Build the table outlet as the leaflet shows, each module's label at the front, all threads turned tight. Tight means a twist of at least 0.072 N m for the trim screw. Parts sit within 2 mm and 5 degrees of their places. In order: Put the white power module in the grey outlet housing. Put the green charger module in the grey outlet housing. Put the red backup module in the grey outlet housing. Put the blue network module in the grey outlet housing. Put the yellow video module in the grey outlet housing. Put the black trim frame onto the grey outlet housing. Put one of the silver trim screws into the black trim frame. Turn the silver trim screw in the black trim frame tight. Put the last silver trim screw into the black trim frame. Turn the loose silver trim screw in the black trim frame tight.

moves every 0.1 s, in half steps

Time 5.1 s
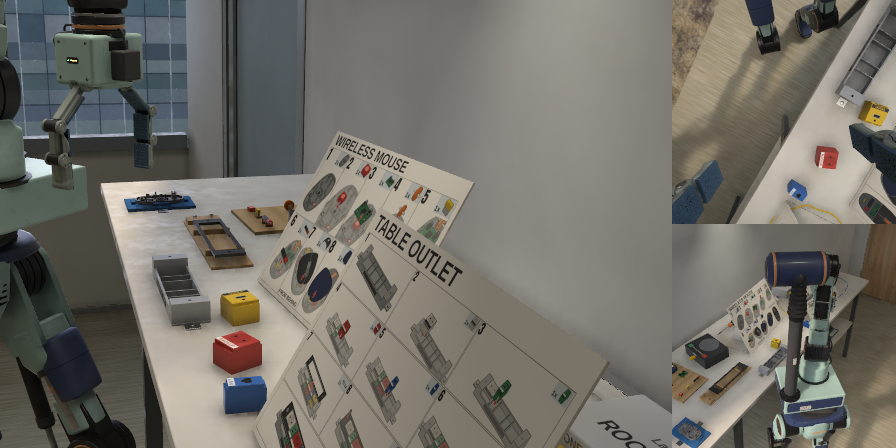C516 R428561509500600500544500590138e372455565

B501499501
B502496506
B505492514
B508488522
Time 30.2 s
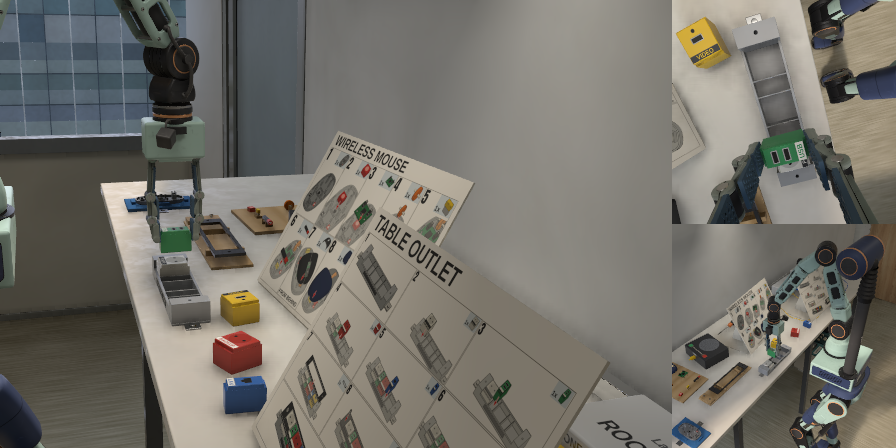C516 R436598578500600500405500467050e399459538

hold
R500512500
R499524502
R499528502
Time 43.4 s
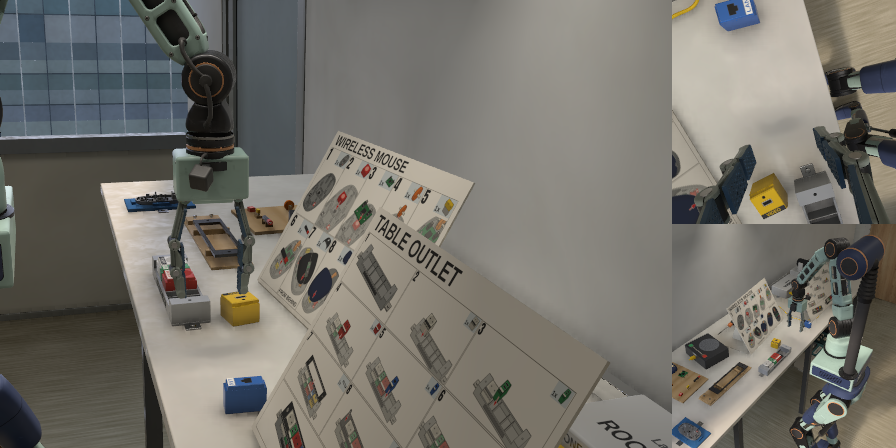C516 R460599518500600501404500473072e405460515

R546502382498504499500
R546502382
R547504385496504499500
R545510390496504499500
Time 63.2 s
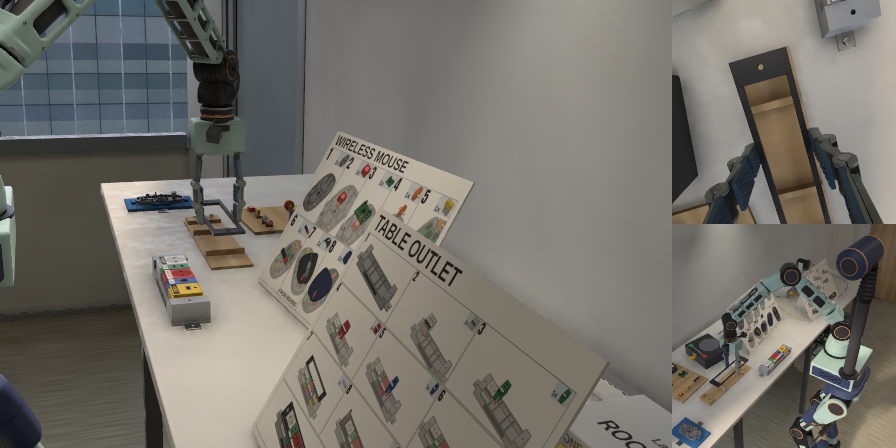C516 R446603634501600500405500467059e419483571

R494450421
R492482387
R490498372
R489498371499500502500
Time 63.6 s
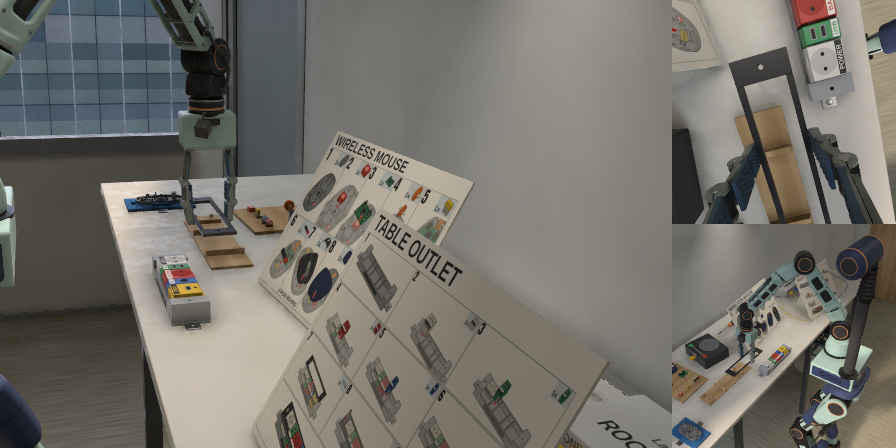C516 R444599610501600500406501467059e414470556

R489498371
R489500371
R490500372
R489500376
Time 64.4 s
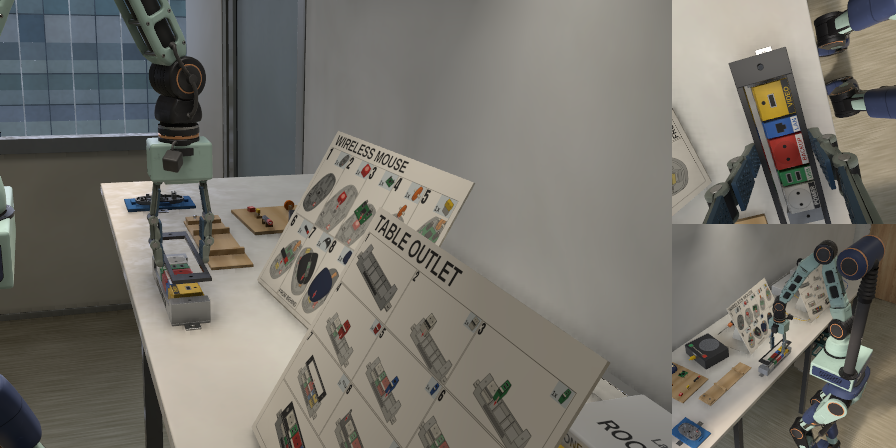C516 R441605565500600500406500467059e405460534

R498530493
hold
R500500500
hold
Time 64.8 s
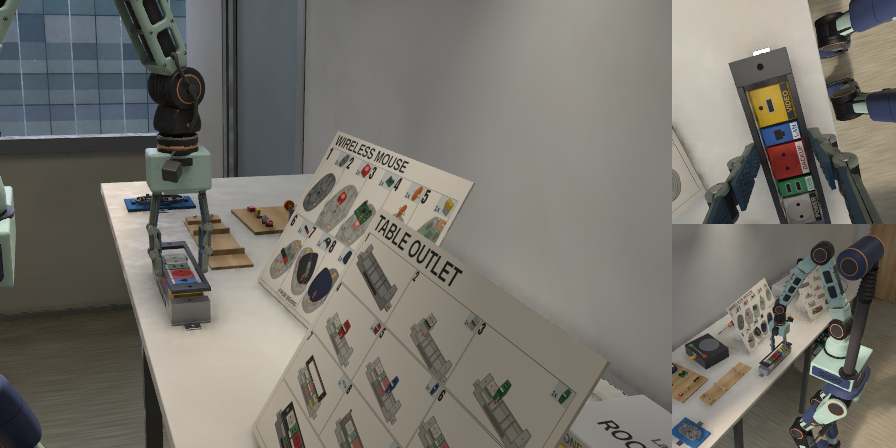C516 R440608565500600500406500467059e408462535

hold
R499502504
R496506507
R498510508500502500500
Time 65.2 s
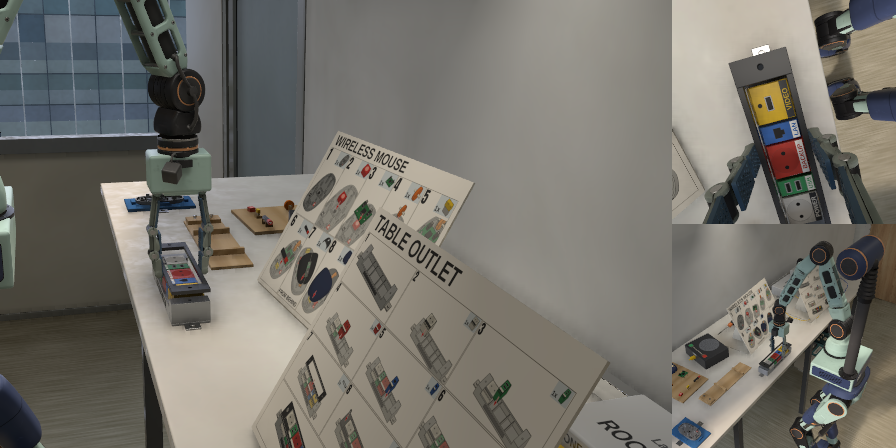C516 R440609566500600500406500467059e408462536

R499510504
R500510500
R501512498
R500512500
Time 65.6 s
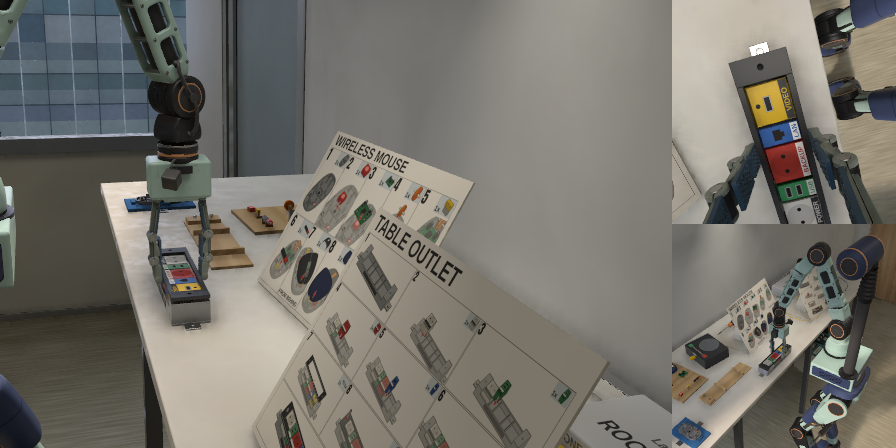C516 R440611566500600500405500468059e411463537

R500512500
hold
R500502500
hold
hold
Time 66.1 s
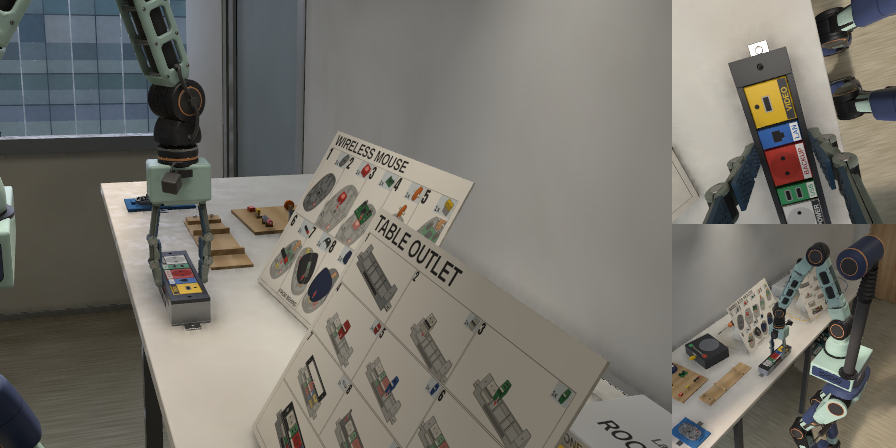C516 R440612566500600500405500468059e412464538

R500502500500500500516
hold
hold
hold
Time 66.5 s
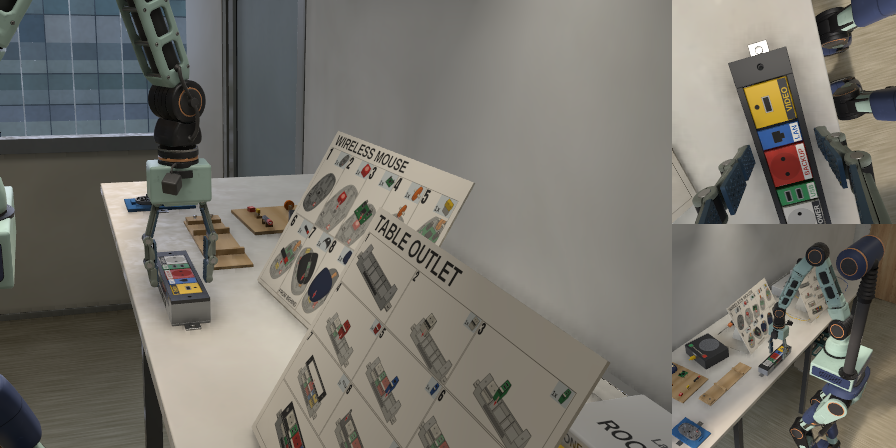C516 R440613566500600500405500468074e412464538

hold
hold
R500484500
R500458500
R499440516500496500460
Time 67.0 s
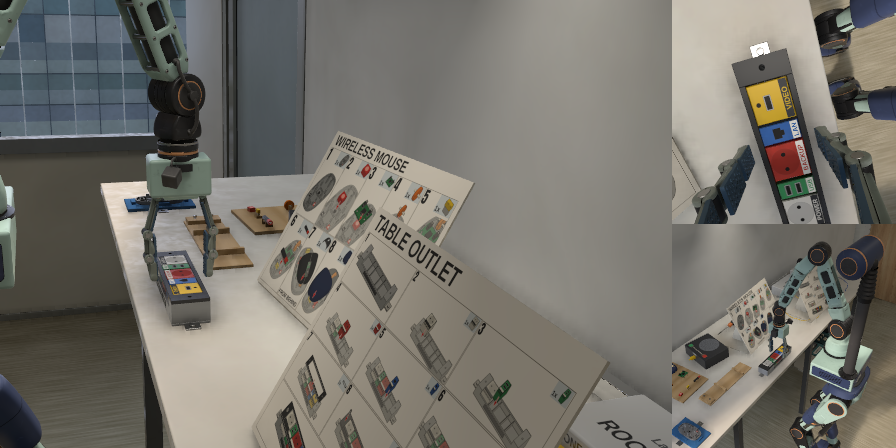C516 R440609566500600500405500468075e408462536

R499440546500490500460
R498458577500482500460
R497482601500476500460
R497500616499472502469
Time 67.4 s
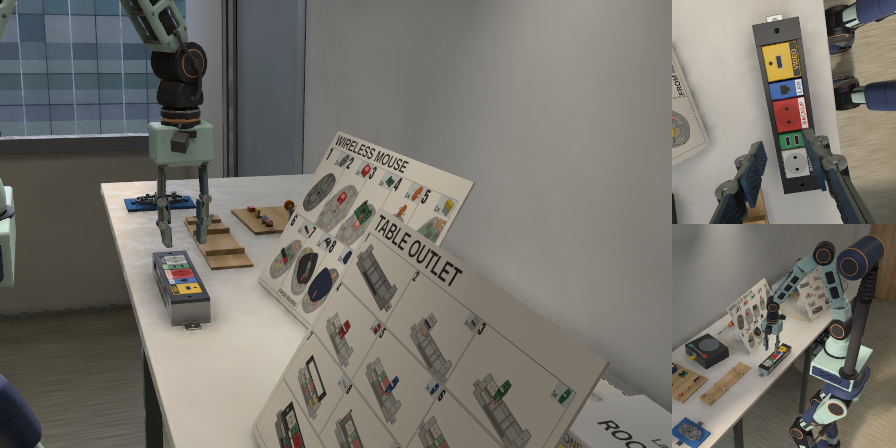C516 R439599581501600500410500456038e404461538

R498504618499472502500
R496504618502472501500
R495502620502470499500
R495502620502472499500
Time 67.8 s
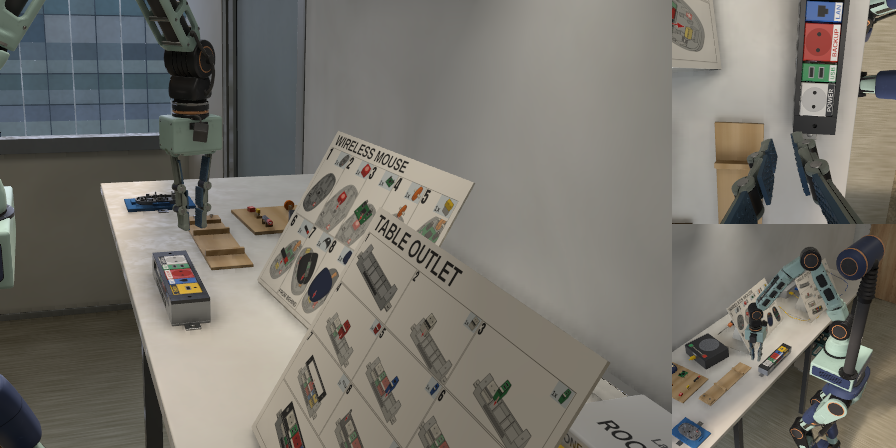C516 R438600607500600499422500438021e412468551

R496504618502472501500
R496504618502472501500
R496504618502472499500
R496502618501472498500
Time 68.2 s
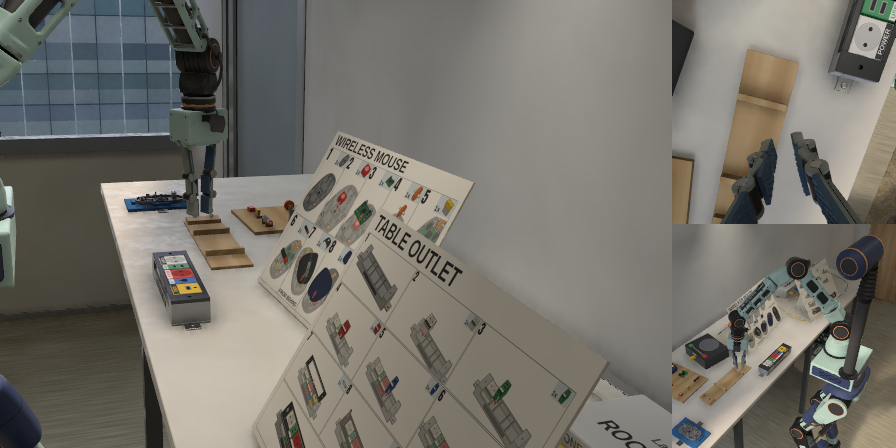C516 R437600632500600499436499423021e418478565

R496502618501472498500
R495502620502472499500
R496504618502470499500
R496504618502472499500
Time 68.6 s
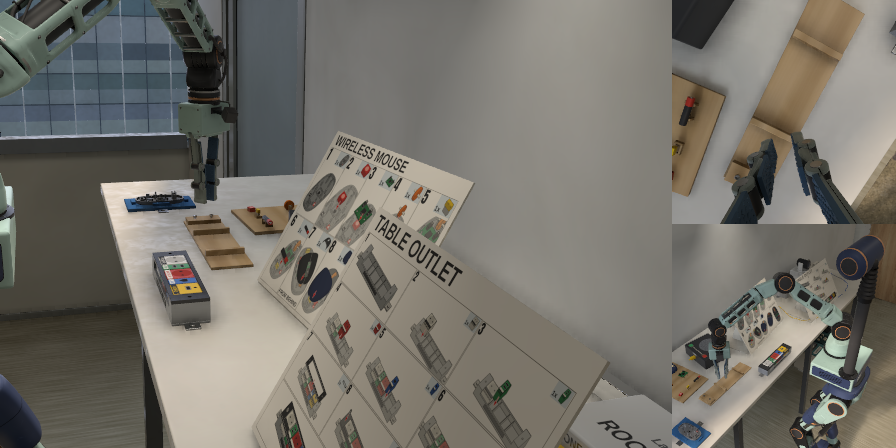C516 R436600658500600499455499411021e420493581

R495502615502472499500
R494500603502476499500
R497502579502482499500
R500500550502488499500
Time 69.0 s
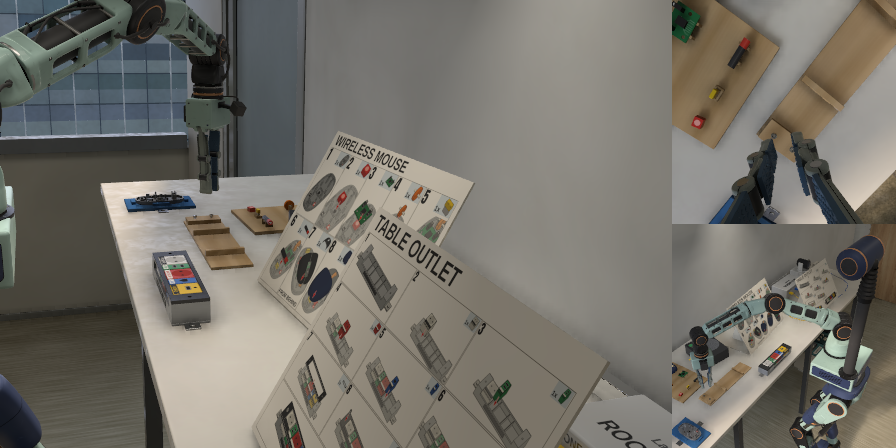C516 R435601677500600499469499405021e416512596

R499500523
hold
hold
R502524499
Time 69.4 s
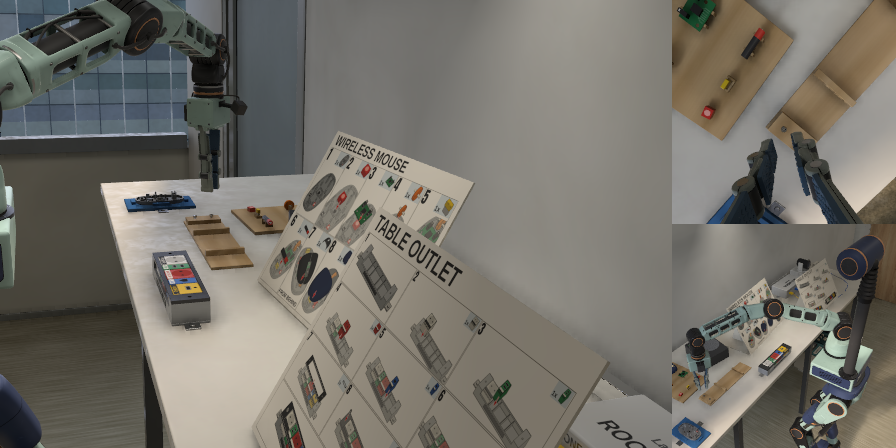C516 R435601682500600500473500404021e414515598

R502548499
R502560499
R502556501
R500542500
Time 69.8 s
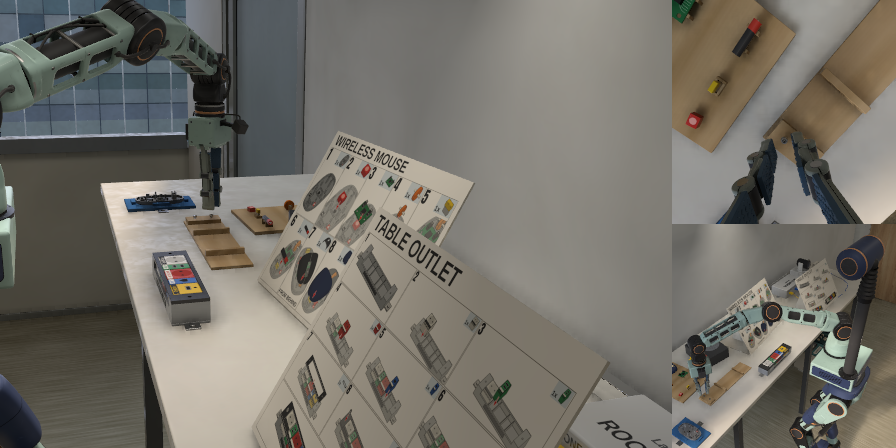C516 R435612682500600500472500404021e415520599

R500530500
R501514498
R500506500
hold
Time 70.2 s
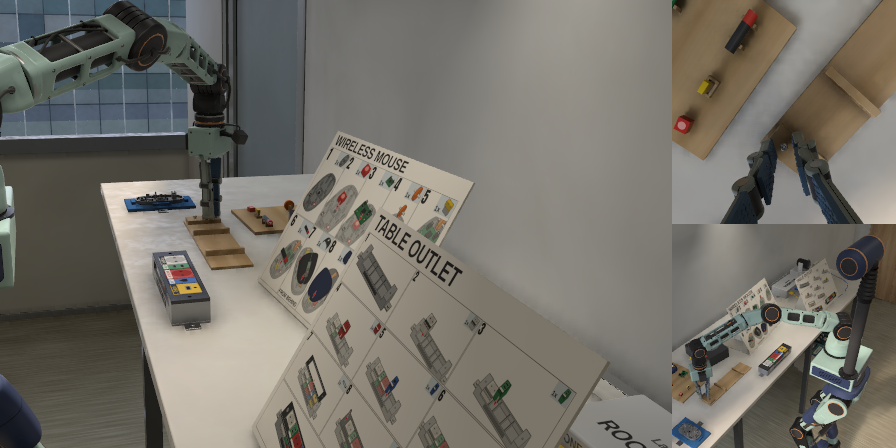C516 R435616682500600500472500404021e416522600

R500500500
R500500500500500500479
hold
hold
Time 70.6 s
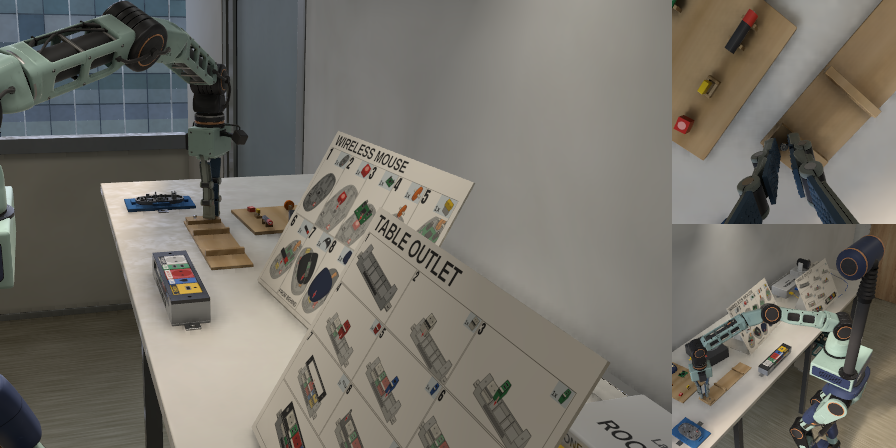C516 R435616682500600500472500404009e416522600

hold
hold
hold
R500476500
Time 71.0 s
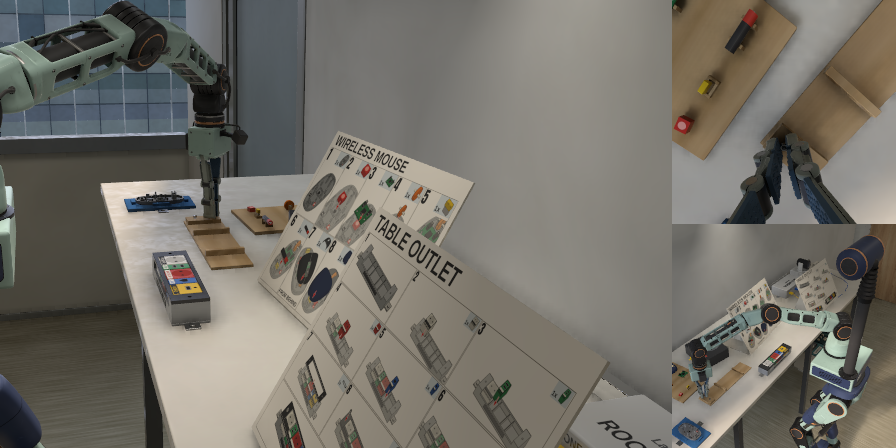C516 R435616682500600500472500404008e416522600

R501450498
R499426489500498500500
R497422476499494502500
R496442443499484502500
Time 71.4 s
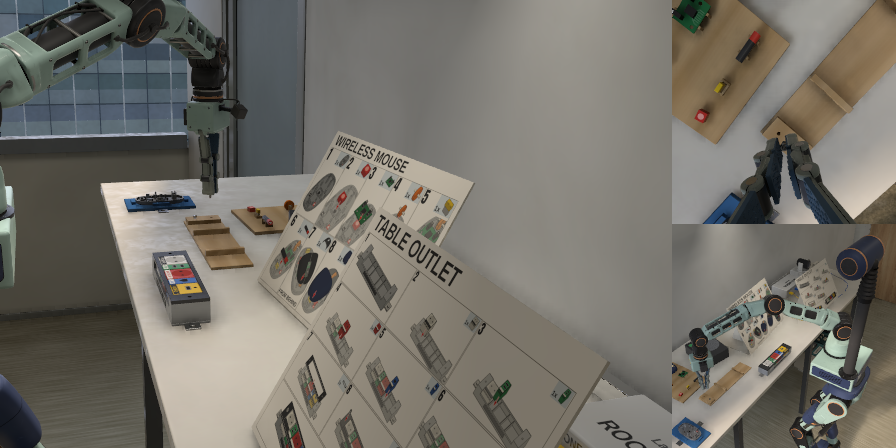C516 R435601678500600501476501403008e416512596

R494474408498472501500
R493492385499464502500
R491496376499462502500
R490498372498462501500
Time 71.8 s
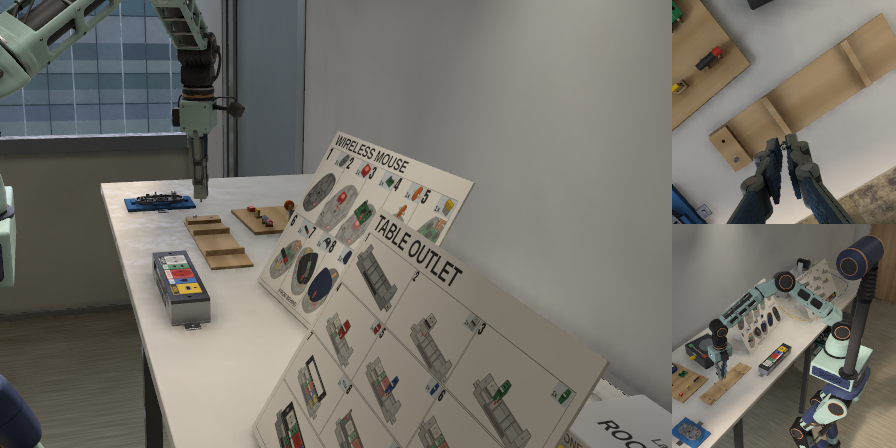C516 R433599653501600501503501400008e421491578

R489498369498460501500
R490498372497460503500
R491498370497460503500
R490498372498462501500
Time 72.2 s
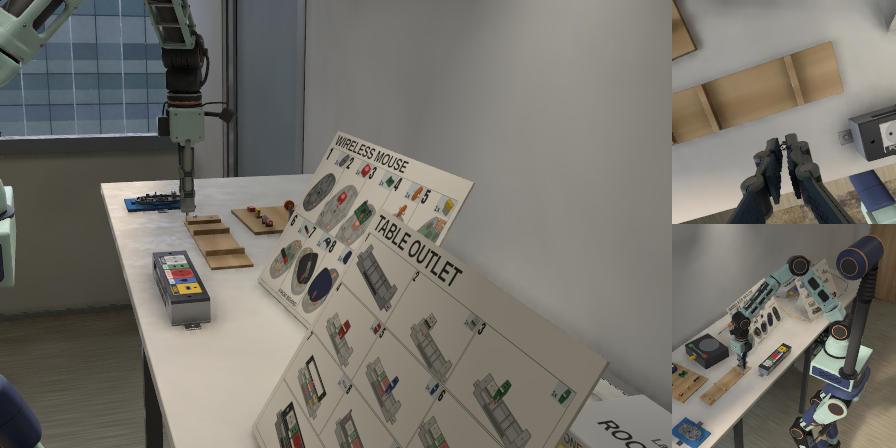C516 R432599625500600501532500405008e422477558

R488498373499462502500
R490504380499462502500
R493512391498462501500
R494526423498474501500
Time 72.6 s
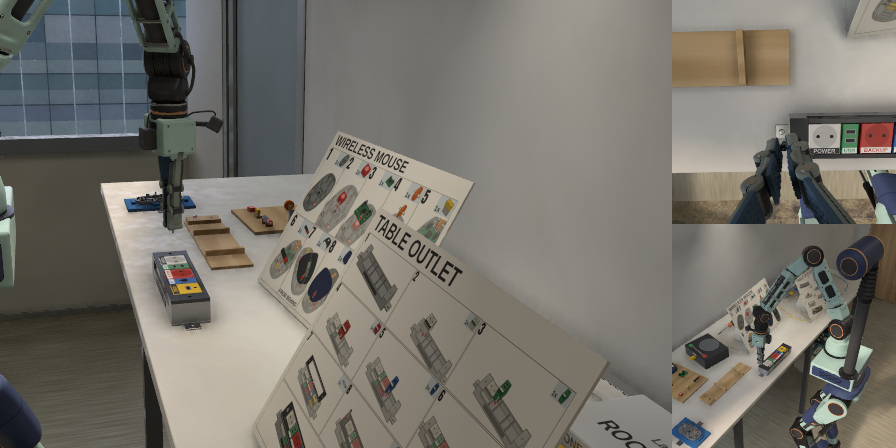C516 R430600600501600501557500418008e417468541

R495540461498490501500
R498534485
R501516496
hold
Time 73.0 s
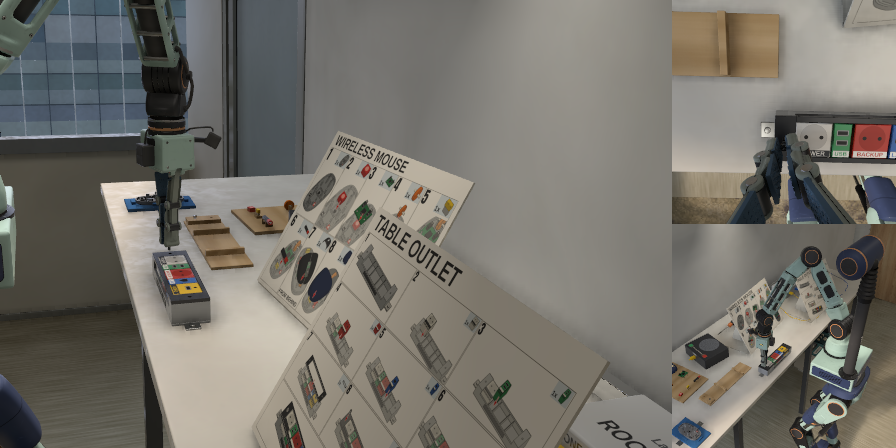C516 R429606597500600500559500419008e420469541

hold
R502504501
R502508501
R502510501
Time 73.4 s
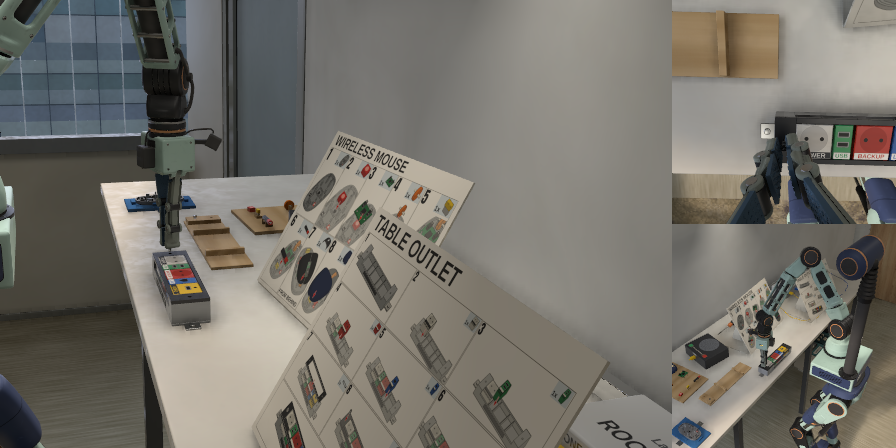C516 R430607597500600500558500419008e420470541

R502508501
hold
R499502502
hold
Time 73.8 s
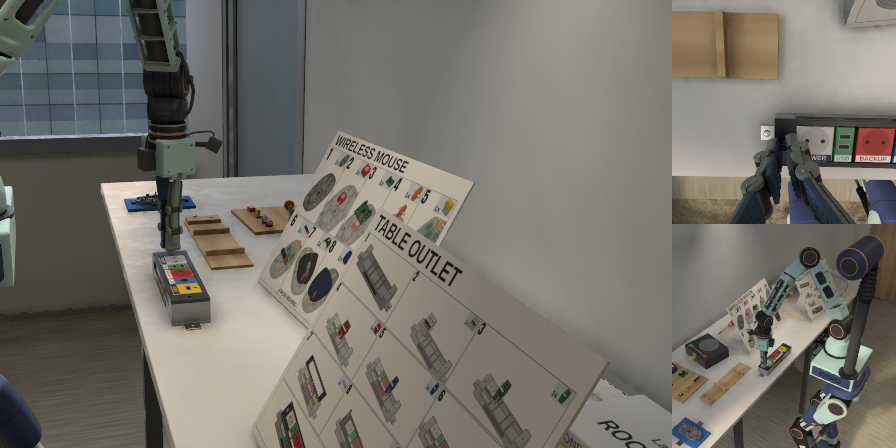C516 R430608597500600500558500419008e421470542

hold
R500502500
R500506500
R498510499
R500510500
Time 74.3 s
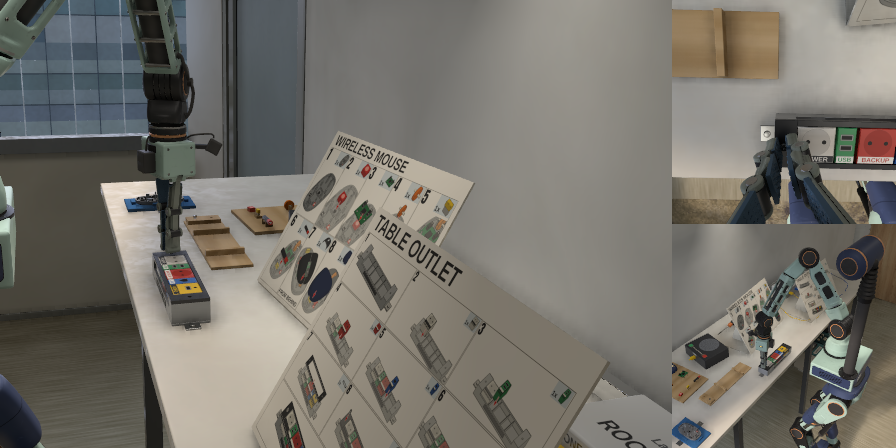C516 R430609597500600500558500419008e422471543

hold
hold
R502500501501546498500
R502500499501594498500
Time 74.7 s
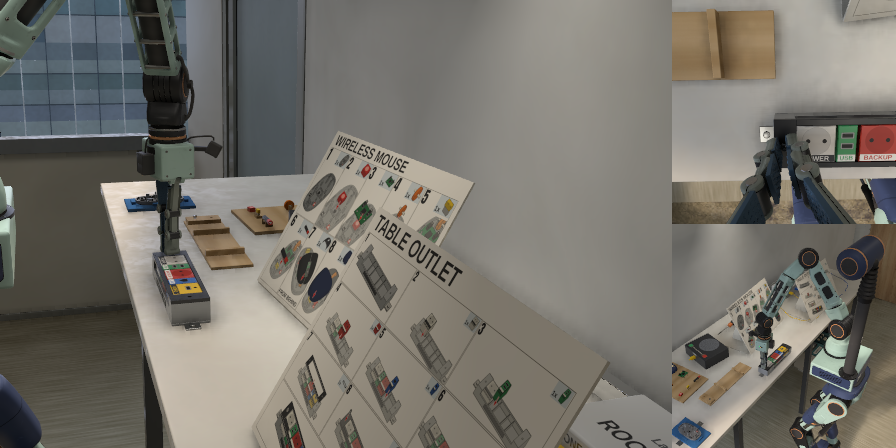C516 R430610597500600500547500412008e421471544

R502500499501612498500
R502500499500612500500
R502500499500614500500
R502500499499614498500
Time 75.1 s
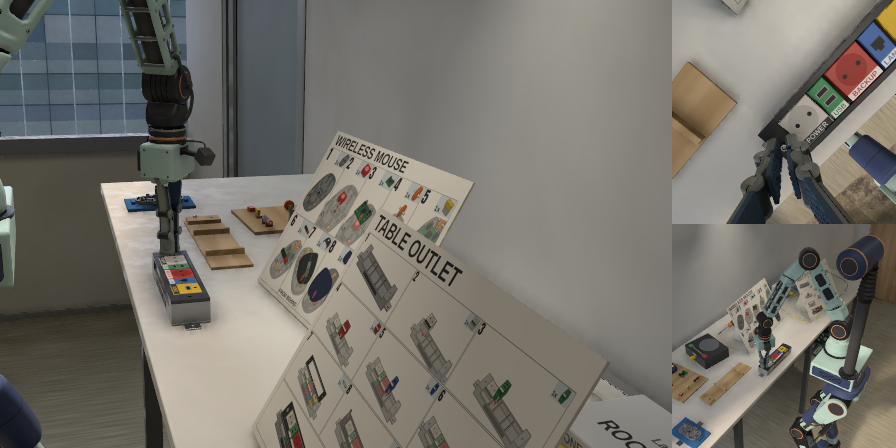C516 R429610597499600500477500403008e415468548

R502500499499616498500
R504500499500616500500
R504498499500614500500
R504498499501616498500
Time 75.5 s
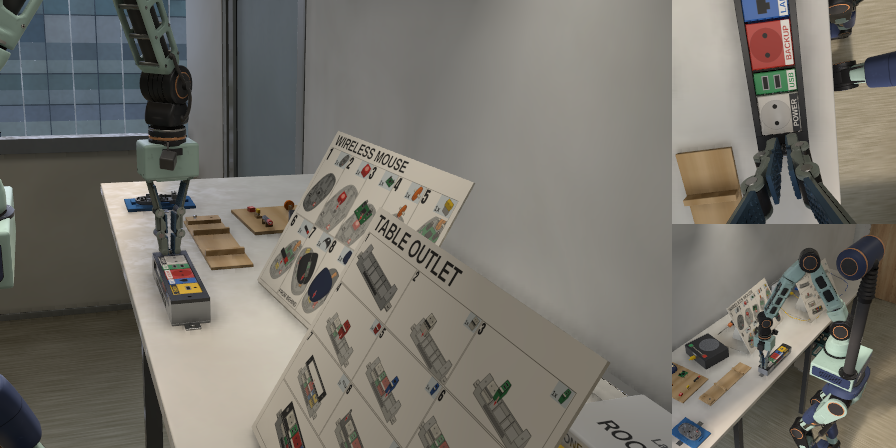C516 R429610597499600500407499464008e408467553

R504498499499614498500
R504498501499614498500
R504498501501614498500
R504498499501614498500
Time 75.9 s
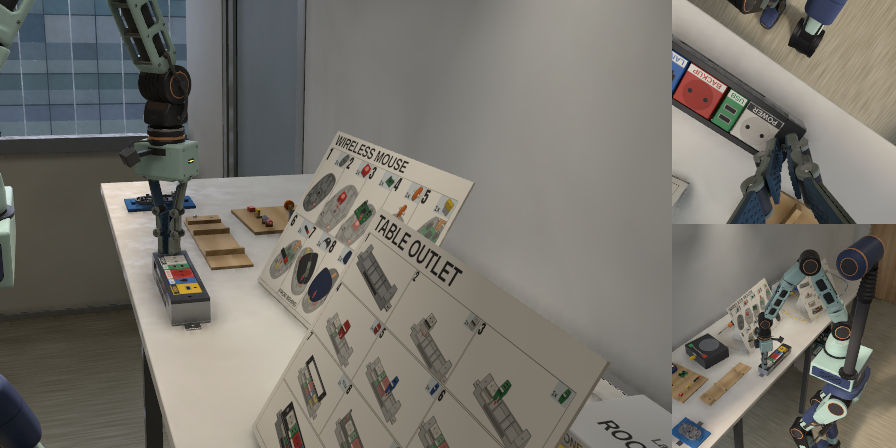C516 R429610597500600500411500546008e403466558

R506498502501614498500
R506498502501616498500
R506498502501616498500
R506498502501614498500
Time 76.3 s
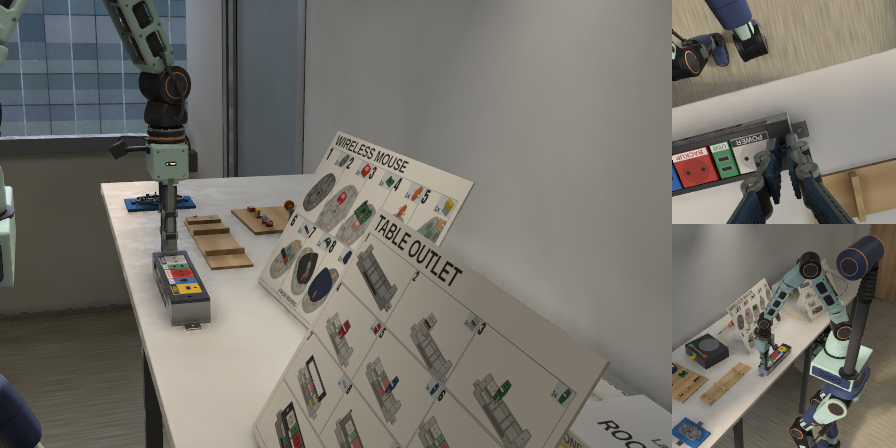C516 R429610597499600500476500597008e397466563

R506496502501614498500
R506496502501614498500
R508496502501614496500
R508496502501616496500
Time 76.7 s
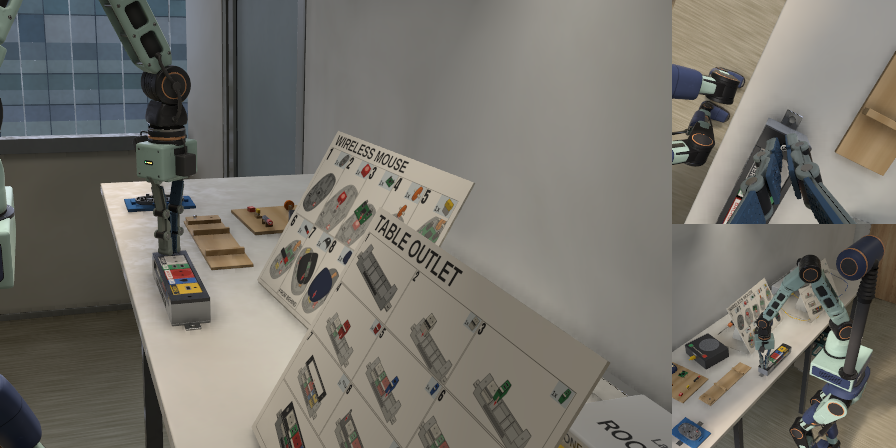C516 R429610597499600500557501582008e392467567

R508496502501616496500
R508496502501614498500
R508496500501614496500
R510496501501610496500
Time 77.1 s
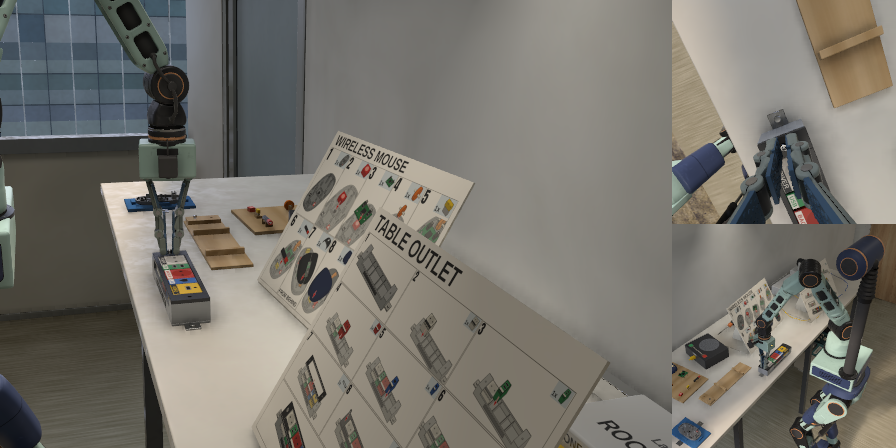C516 R429611597499600500599501511008e386468572

R510494501501590496500
R510494503501562498500
R510494503501532496500
hold
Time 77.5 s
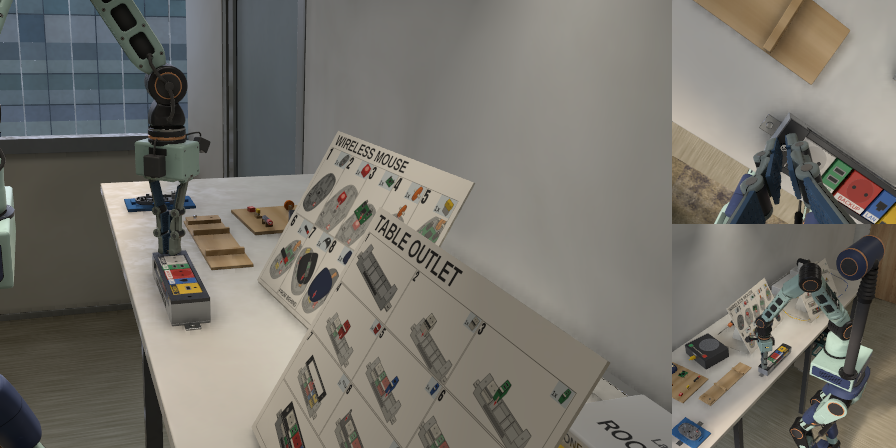C516 R429611597499600499593501463008e382470575

hold
R506496500501494498510
R502498499501480498506
R500498500501444498500
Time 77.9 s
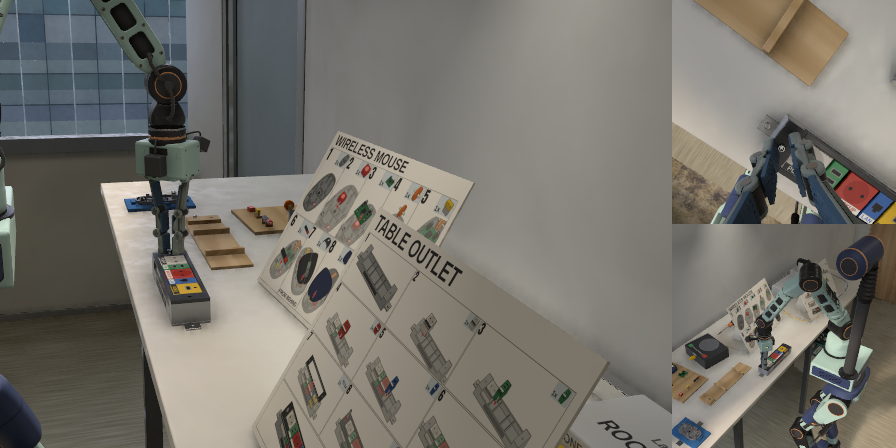C516 R429610597500600500595500469018e382469575

R498500499500408500500
R498500499500392500500
R500500500500388500500
R498500499498388499500
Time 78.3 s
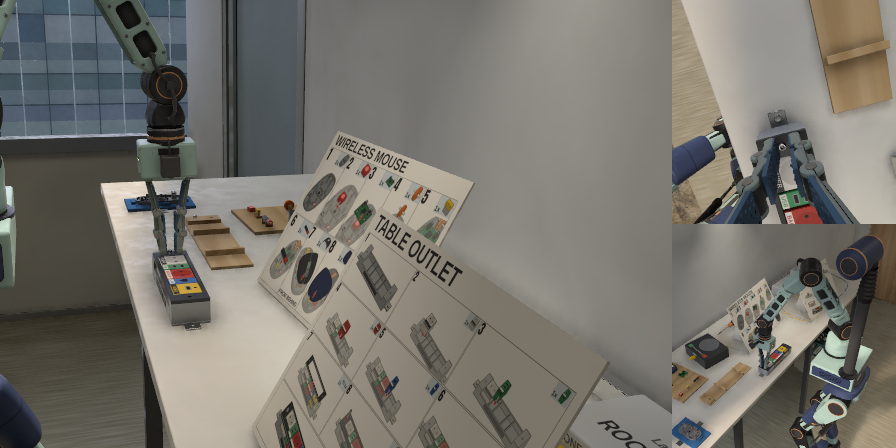C516 R429610597500600500590500543014e388467570

R500500500498390499500
R500500500498388501500
R500500500498388501500
R500500500499388502500
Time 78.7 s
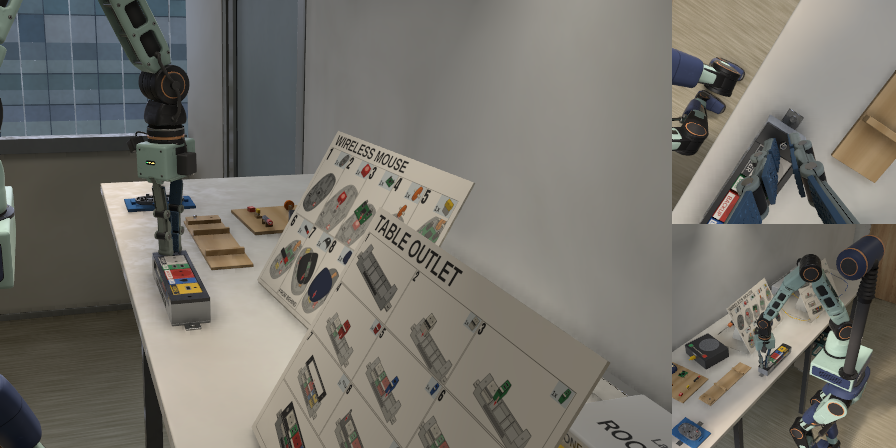C516 R429610597500600500528500596014e394466565

R500500500499390502500
R500500500500388500500
R500500500500388500500
R500500500500390500500
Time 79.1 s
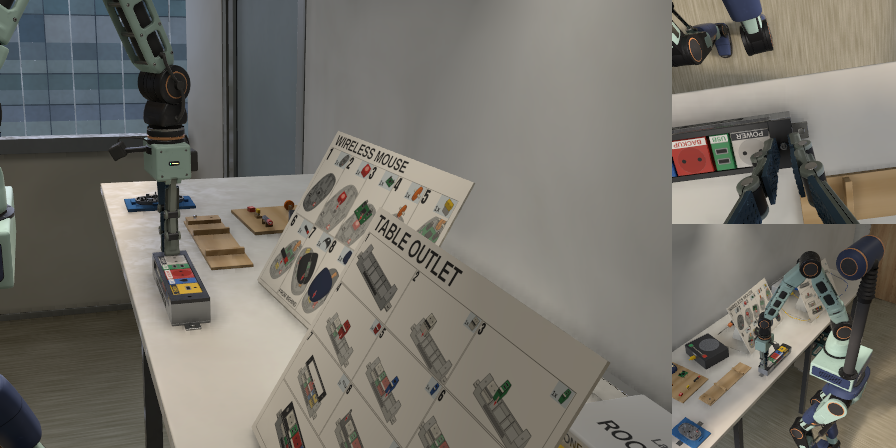C516 R429610597500600500447500585014e399466561

R500500500500390500500
R500500500498390499500
R500500500498388501500
R500500500499388502500
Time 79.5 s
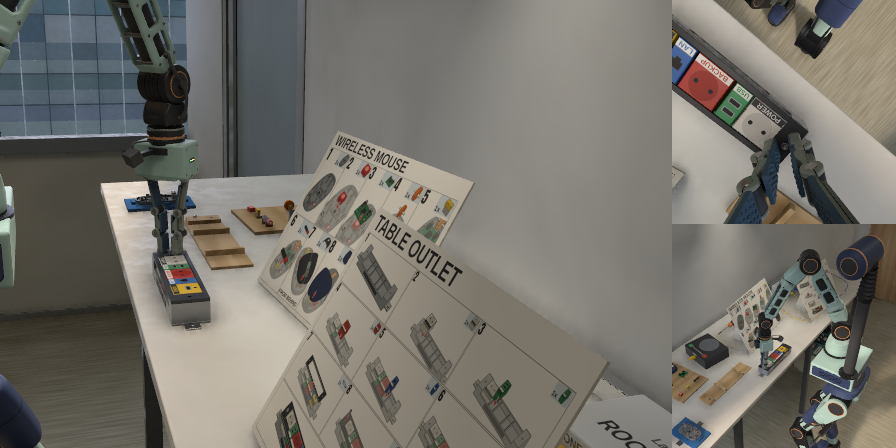C516 R429610597501600500404501528014e405466556

R501500498499388502500
R498500499500390500500
R499502502500390500500
R500502500500388500500e524504484
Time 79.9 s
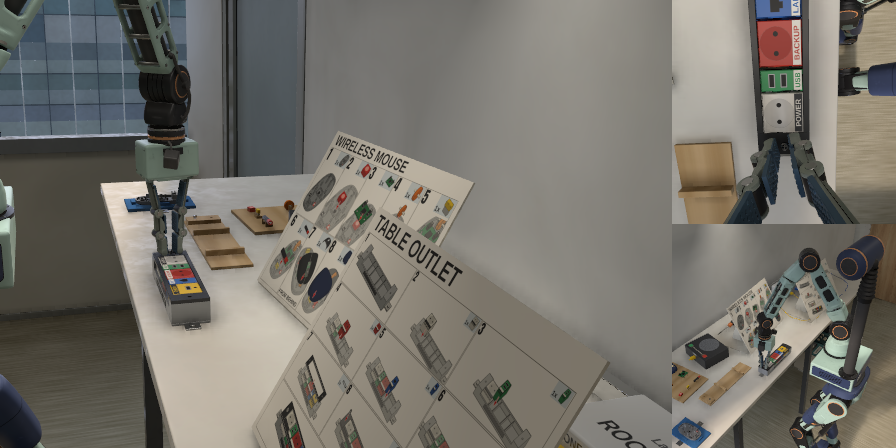C516 R429610597500600500421500438014e411467552

R500500500500388500500
R498500499500390500500
R501500498499388502500
R501500498499388502500
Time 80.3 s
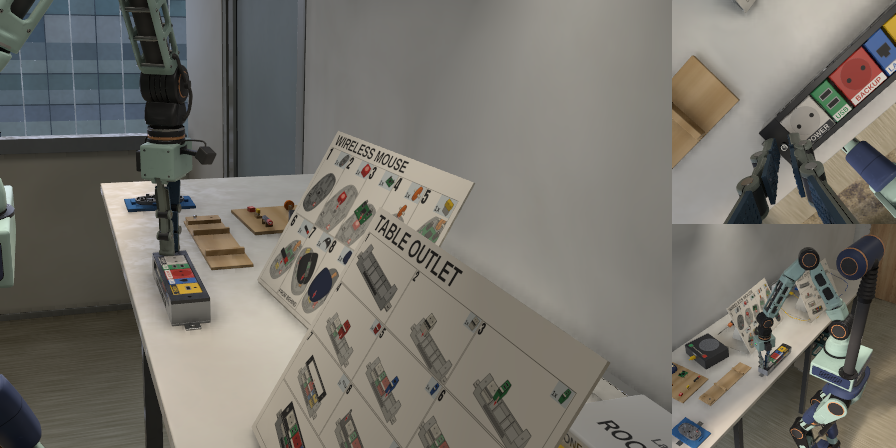C516 R429610597500600500494500400014e417469547

R500502500500392500500
R499504502500414500500
R500504500500440500500
R500504500502470501500
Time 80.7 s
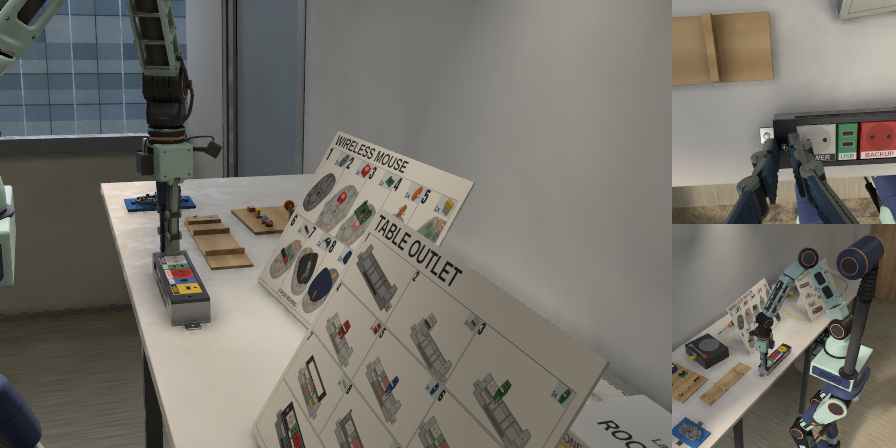C516 R430610597500600500555500417014e422471543

hold
hold
R499504498498500499500
hold
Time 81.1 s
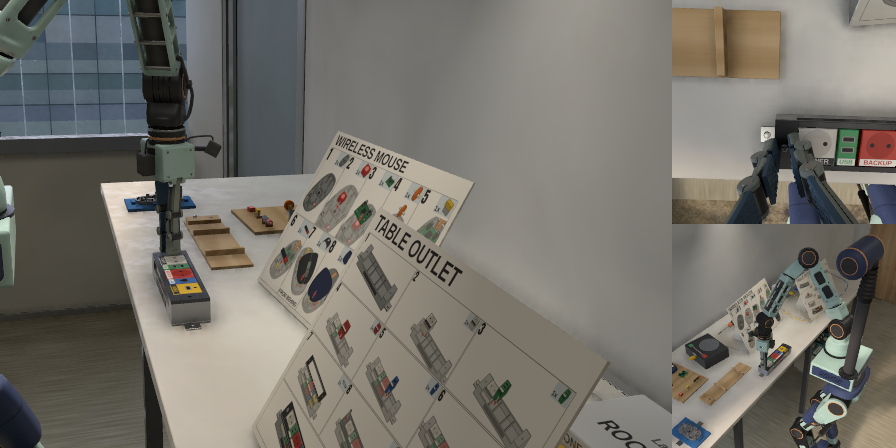C516 R430610597501600500559500420014e422471542

hold
R499502498499502502500
R499500498499504502486
R500500500500510500500
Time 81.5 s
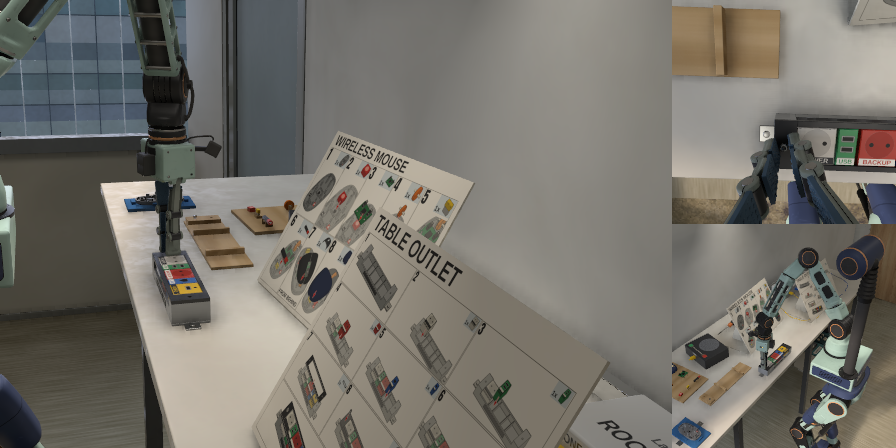C516 R430610597500600500559500419014e423472542

R500500500500520500500
R500498500500556500500
R500498500500594500500
R500498500498610499500
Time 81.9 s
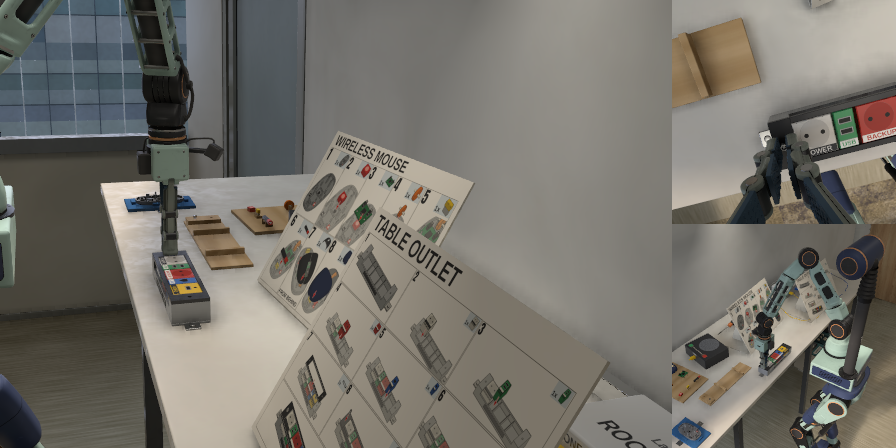C516 R429610597500600500522501402008e419470545

R500498500498612499500
R500498500501612498500
R500498500501610498500
R502498501500610500500
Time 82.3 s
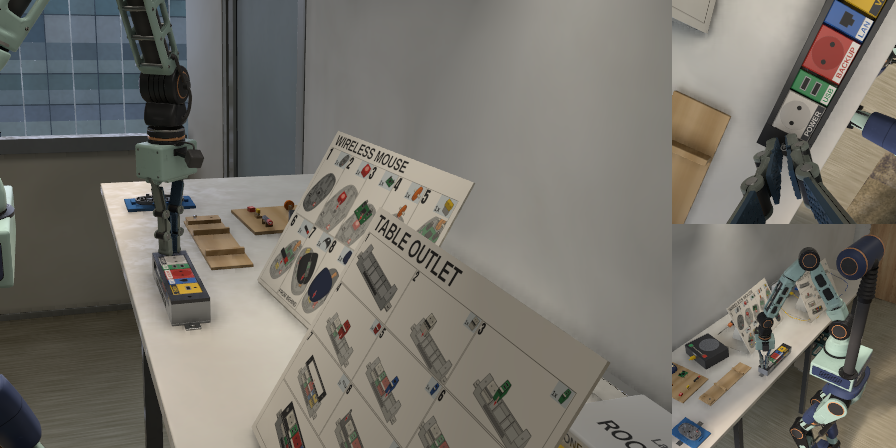C516 R429610597500600501442501418008e413467550

R502498501500612500500
R502498501500614500500
R502498501498612499500
R502498501498612499500
